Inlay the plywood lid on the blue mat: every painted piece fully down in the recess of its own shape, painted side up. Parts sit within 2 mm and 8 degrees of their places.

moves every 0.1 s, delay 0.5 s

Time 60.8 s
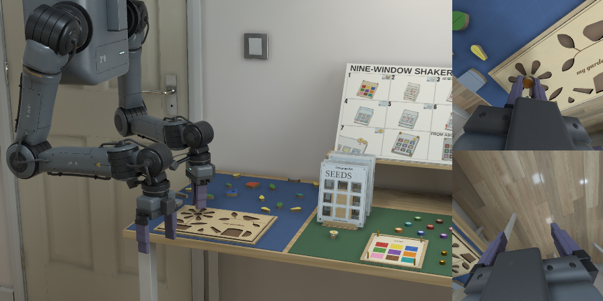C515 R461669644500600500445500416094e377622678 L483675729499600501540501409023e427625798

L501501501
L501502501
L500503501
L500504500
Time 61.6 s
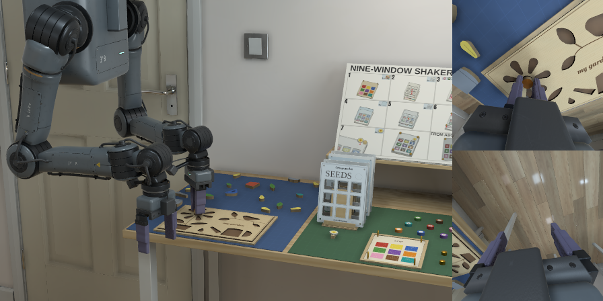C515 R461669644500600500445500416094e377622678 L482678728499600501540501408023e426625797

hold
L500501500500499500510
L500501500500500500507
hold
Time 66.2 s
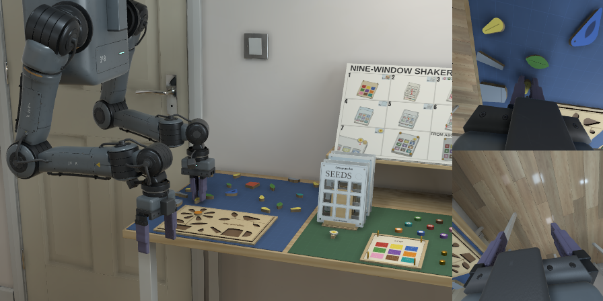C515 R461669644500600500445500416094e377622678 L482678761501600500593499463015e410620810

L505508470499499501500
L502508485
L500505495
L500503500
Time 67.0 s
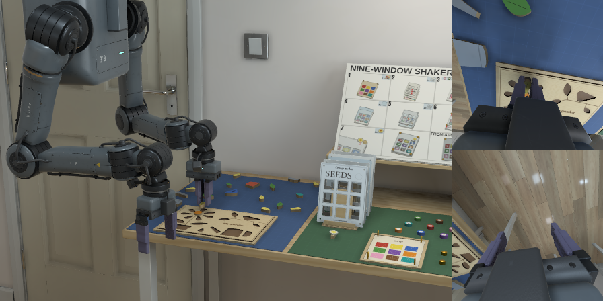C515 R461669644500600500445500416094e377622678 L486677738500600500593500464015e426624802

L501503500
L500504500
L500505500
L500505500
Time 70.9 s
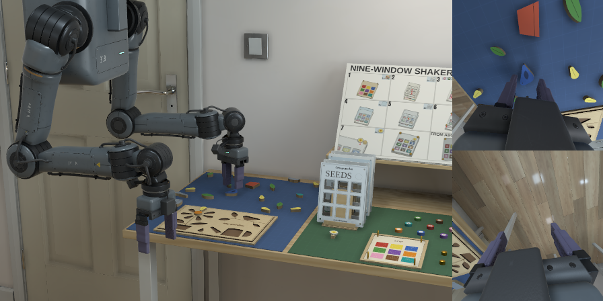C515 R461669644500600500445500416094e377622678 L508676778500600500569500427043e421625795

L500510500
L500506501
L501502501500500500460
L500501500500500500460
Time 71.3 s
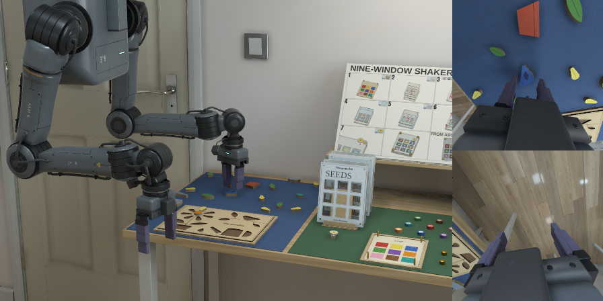C515 R461669644500600500445500416094e377622678 L509677778500600500569500427043e421625794

L500500499500500500460
hold
hold
L500500501500500500468
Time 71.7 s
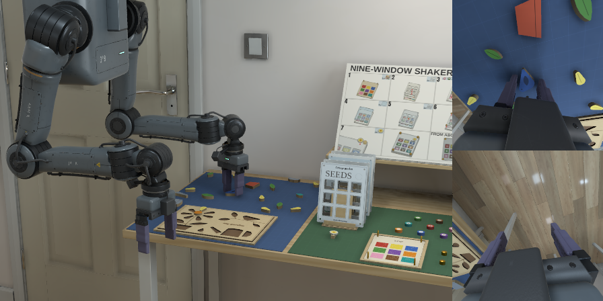C515 R461669644500600500445500416094e377622678 L509681778500600500569500427043e421625792

L500499500
L500491500
L500483499
L501483493500505500500
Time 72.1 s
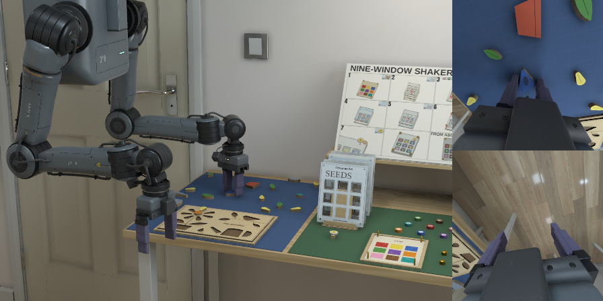C515 R461669644500600500445500416094e377622678 L509681778500600500569500427030e421625792

L503487483500512500500
L506490466500522500500
L509492453500531500500
L510495443500538500500
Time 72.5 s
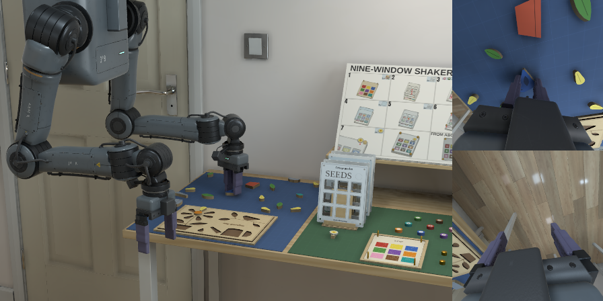C515 R461669644500600500445500416094e377622678 L509678778500600500569500427029e421625794

L511498437499542500500
L511500434499544500500
L511501435499543500500
L510502440499540500500
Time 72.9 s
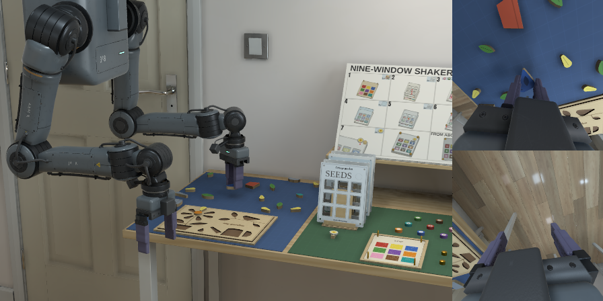C515 R461669644500600500445500416094e377622678 L511673767500600500548500413029e427625794

L509505447499535500500
L506508462500525500500
L504509477500516500500
L502508490
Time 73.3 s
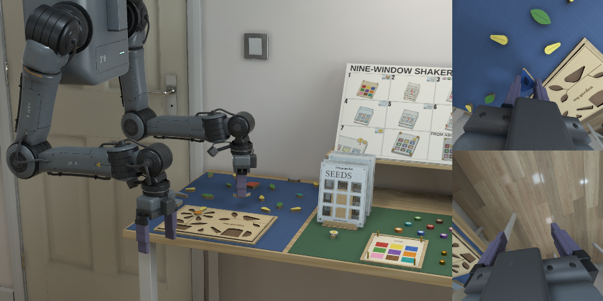C515 R461669644500600500445500416094e377622678 L516672740500600501486501401029e439625783

L500506498499502500500
L500503501
hold
L500501500
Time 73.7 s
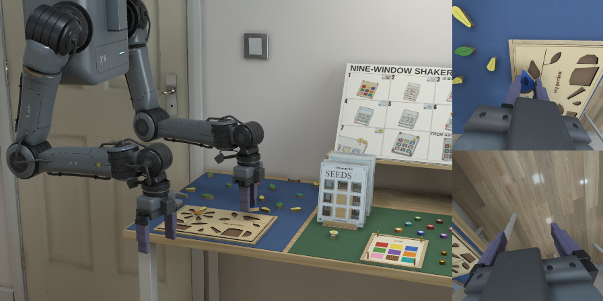C515 R461669644500600500445500416094e377622678 L519675720500600501443501418029e447622773

hold
hold
L500501500500499500500
L500503499500498500500
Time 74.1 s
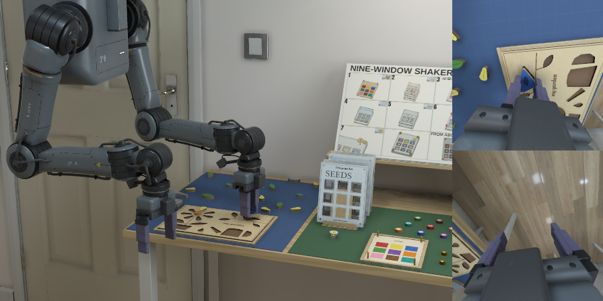C515 R461669644500600500445500416094e377622678 L520677718500600500440500420029e447622773

L500505499
L500505500
L500504500
L500504500
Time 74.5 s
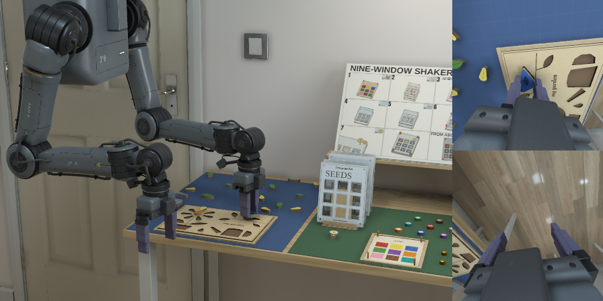C515 R461669644500600500445500416094e377622678 L520677718500600500440500420029e447622773

hold
hold
L500501500500500500510
L500501500500500500506
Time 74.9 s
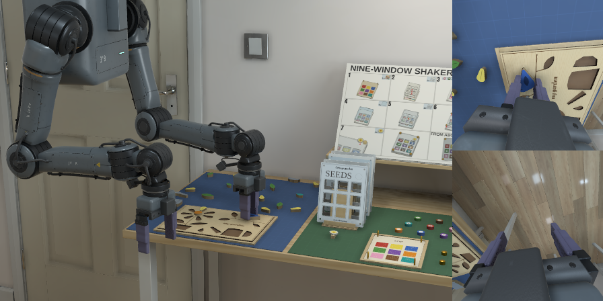C515 R461669644500600500445500416094e377622678 L520679718500600500441500419029e447622773

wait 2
L500499500
L500492500
L501485502
L506486511500503500500
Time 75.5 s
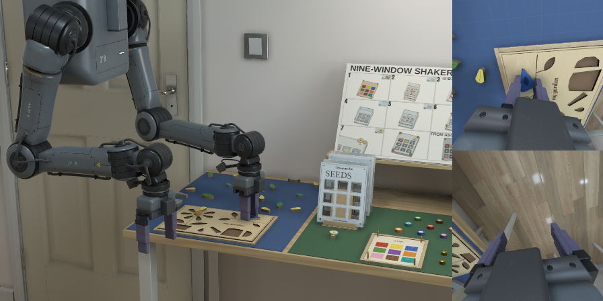C515 R461669644500600500445500416094e377622678 L520680718500600500441500419033e447622773

L512491523500506500495
L519495535500510500500
L522498542501512500500
L520500538500510500500
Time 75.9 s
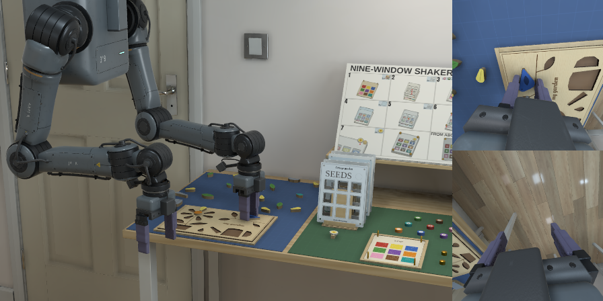C515 R461669644500600500445500416094e377622678 L520678718500600500441500419035e447622773

L515502528500507500500
L508504514500504500500
L503504504
L500503500
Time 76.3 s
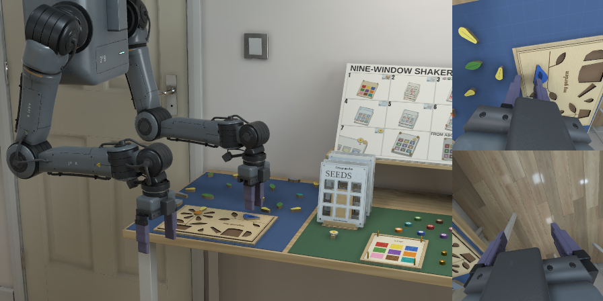C515 R461669644500600500445500416094e377622678 L526674730500600500432500426030e448623776

hold
hold
hold
L500506500500501500500
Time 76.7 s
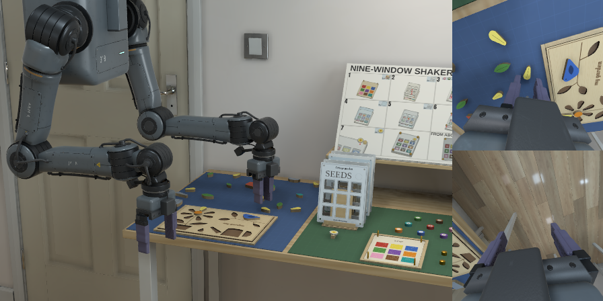C515 R461669644500600500445500416094e377622678 L531675740500600500426500433030e449623777

L500511500
L500512500
L500509501
L500506500
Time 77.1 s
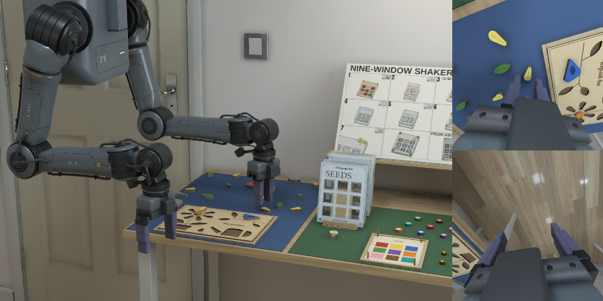C515 R461669644500600500445500416094e377622678 L531676740500600500426500433030e449623777

L500503500500500500470
hold
hold
hold
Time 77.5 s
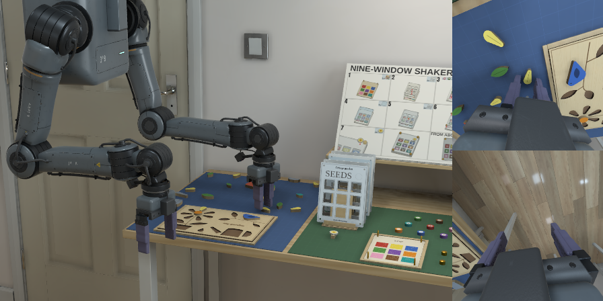C515 R461669644500600500445500416094e377622678 L531680740500600500425500433030e449623778

hold
hold
L500499500
L500491500
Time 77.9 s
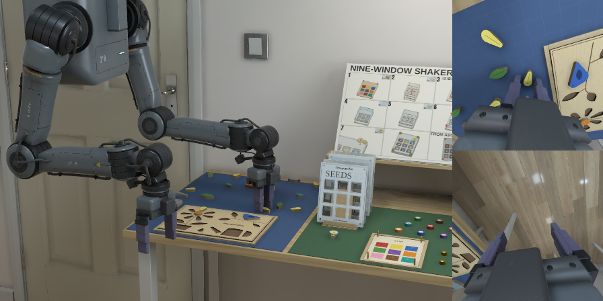C515 R461669644500600500445500416094e377622678 L531681740500600500425500433027e449623778

L499483500
L493483499500501500500
L484487499501502500500
L470490499501503500500
L457493499500504500500
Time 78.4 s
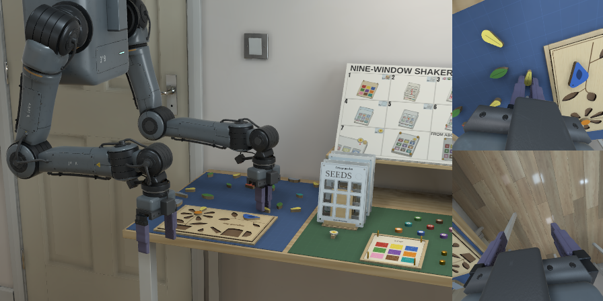C515 R461669644500600500445500416094e377622678 L531681740500600500425500433015e449623778

L447497499500506500500
L442500498500506501500
L441500498500506501500
L443501498500506500500
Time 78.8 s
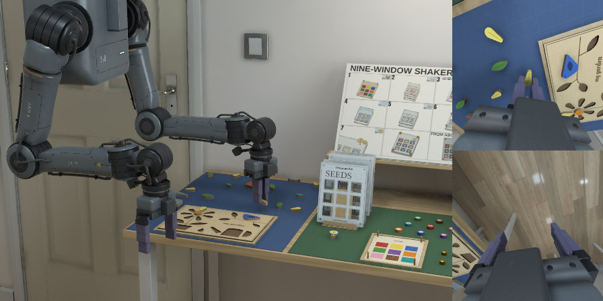C515 R461669644500600500445500416094e377622678 L526673740501600500424501435015e442624779

L446504498500506500500
L452506499500505501500
L466508499500504501500
L479510499
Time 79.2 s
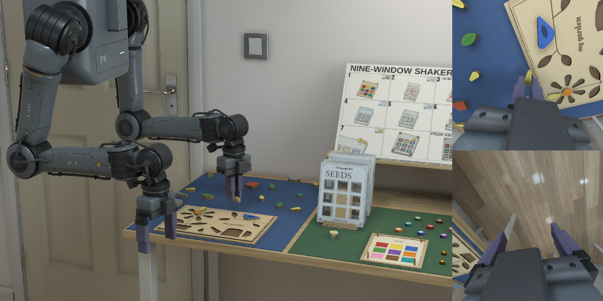C515 R461669644500600500445500416094e377622678 L506672739501600500420501441015e428626784

L491509499
L497506500
L500503500
hold
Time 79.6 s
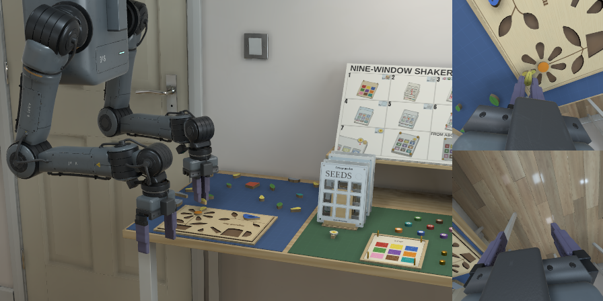C515 R461669644500600500445500416094e377622678 L482673738501600500415501448015e413624796

hold
hold
L501501500500501500500
L501503500
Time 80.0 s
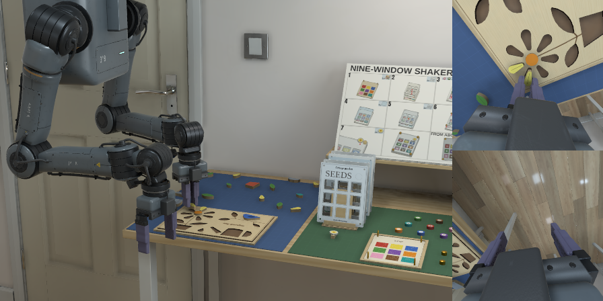C515 R461669644500600500445500416094e377622678 L476677738500600501414501449015e411623800

L500505500
L500505500
L500504500
L500504500
hold
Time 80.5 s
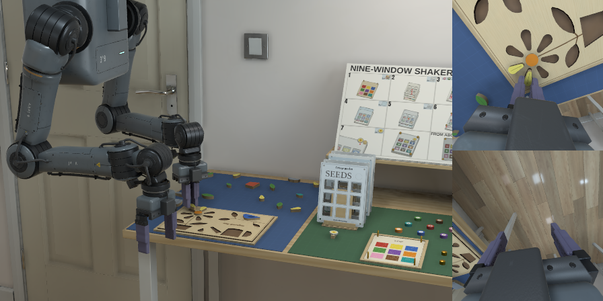C515 R461669644500600500445500416094e377622678 L477677738500600501414500450015e411623800

hold
L500501500500500500510
L500501500500500500507
hold
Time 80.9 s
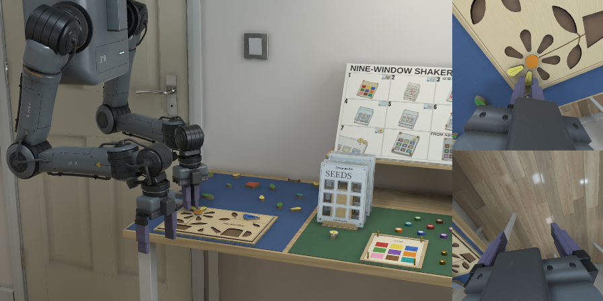C515 R461669644500600500445500416094e377622678 L477679738500600500413500450015e412623800

hold
L500499500
L500492500
L500485501
L503487505
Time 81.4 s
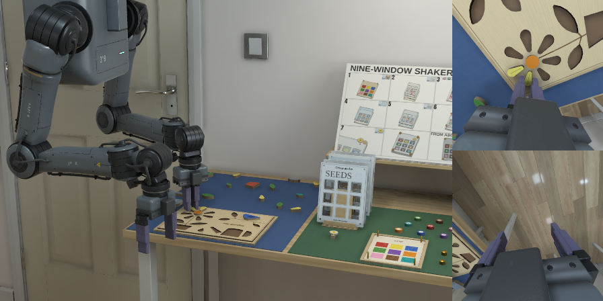C515 R461669644500600500445500416094e377622678 L477680738500600500413500450018e412623800

L508492511500501500505
L517494523
L524495534500501500500
L529497543500502500500
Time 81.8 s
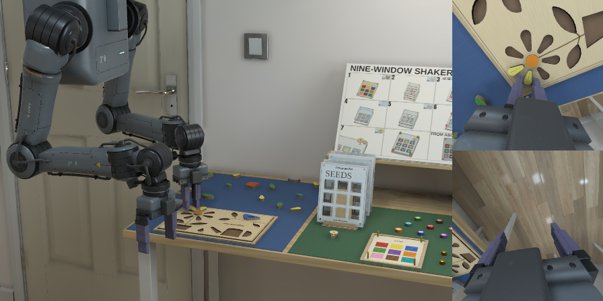C515 R461669644500600500445500416094e377622678 L477677738500600500413500450022e411623799

L532499550500502500500
L531499554500502500500
L529499556
L526500557501502499500
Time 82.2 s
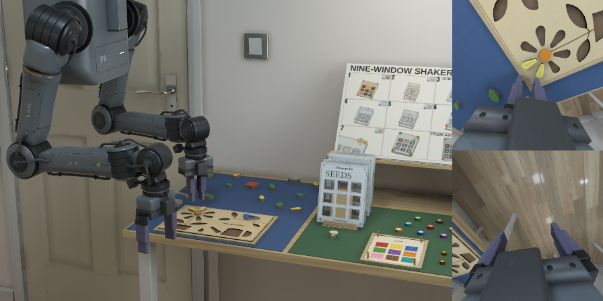C515 R461669644500600500445500416094e377622678 L482674745500600500413500451022e409623797

L522500557501503499500
L518501552
L515502544501501500500
L510502531501501500500
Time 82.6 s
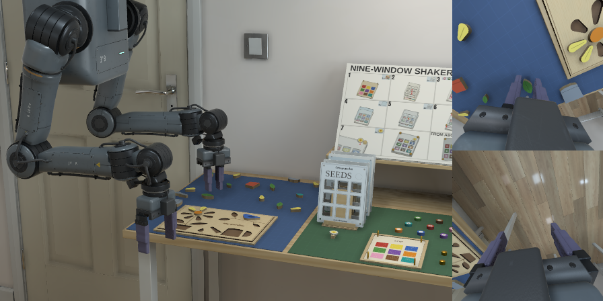C515 R461669644500600500445500416094e377622678 L495673767500600499411499454027e407623787

L507502519
L503504509
L501504503
L500503500
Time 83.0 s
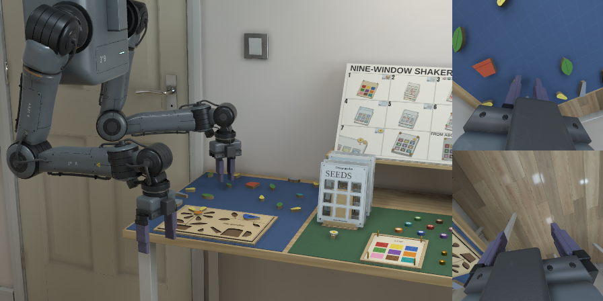C515 R461669644500600500445500416094e377622678 L504674793500600499410500456027e415624779

hold
hold
hold
L500506500
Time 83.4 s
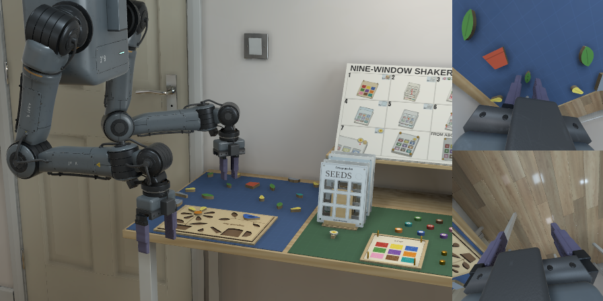C515 R461669644500600500445500416094e377622678 L505675798500600500410500457027e418625780

L500511500
L500511500
L500509500
L500506500
L500503500500500500473
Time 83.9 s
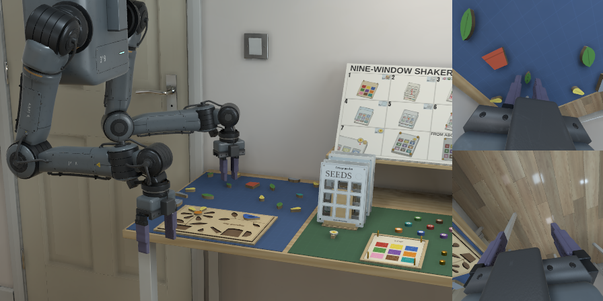C515 R461669644500600500445500416094e377622678 L506676798500600500410500457027e417625781

hold
hold
hold
hold
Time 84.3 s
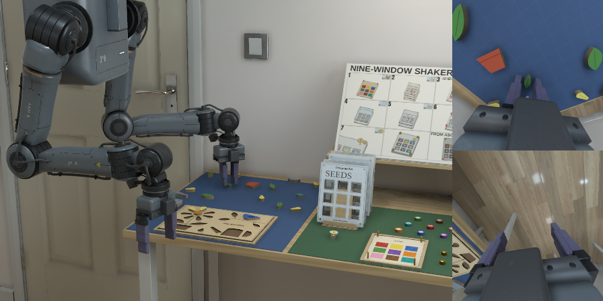C515 R461669644500600500445500416094e377622678 L505680798500600500410500457027e417625782

hold
L500499500
L500491500
L500484499
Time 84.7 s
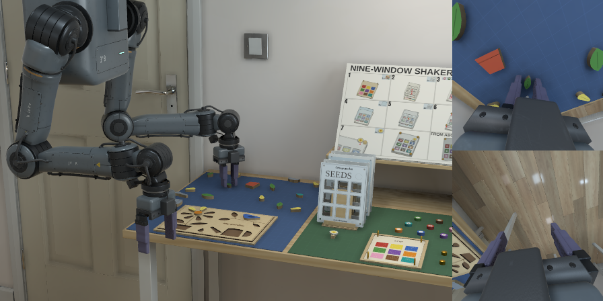C515 R461669644500600500445500416094e377622678 L505681798500600500410500457022e417625782

L501484495
L502489488
L505492477500499500500
L507493466500498500500
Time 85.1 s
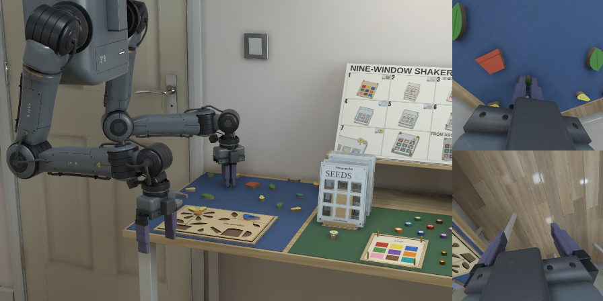C515 R461669644500600500445500416094e377622678 L505680798500600500410500457012e417625782

L509494453499498500500
L511496442499498500500
L512499436500497500500
L513500433500497500500
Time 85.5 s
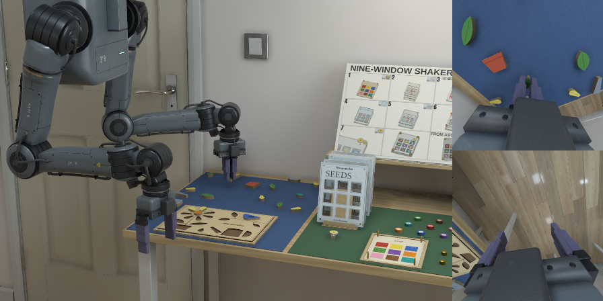C515 R461669644500600500445500416094e377622678 L506674794500600500410500457012e417625781

L513500432499497500500
L513499432499497500500
L513499431499497500500
L513500432499497500500
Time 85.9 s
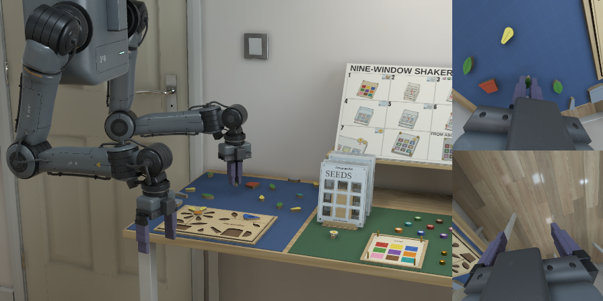C515 R461669644500600500445500416094e377622678 L511672772500600500412500453012e421625783

L513501434499497500500
L512503439
L510504448499498499500
L508505459
